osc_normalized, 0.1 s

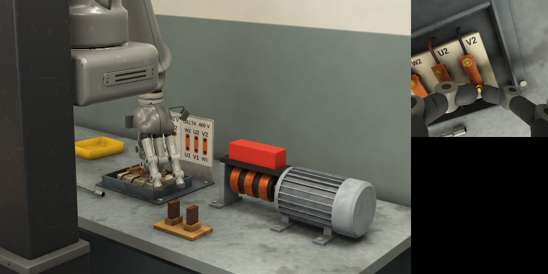R 443 215 52, -1 -2 -100, -39 -92 2, 3, tips 0 -14 160, 30 101 174, 0 12 161, -30 108 170. Base. Camera -714 -910 573, 74 62 -26, 64 -77 1

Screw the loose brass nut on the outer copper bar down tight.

[0.000, -0.001, 0.006, -0.010, 0.003, -0.008, 1.00, 0.000, -0.056, 0.038, 0.000, -0.019, 0.013, 0.000, 0.081, 0.056, 0.000, 0.000, 0.000, 0.000, 0.000, 0.000]
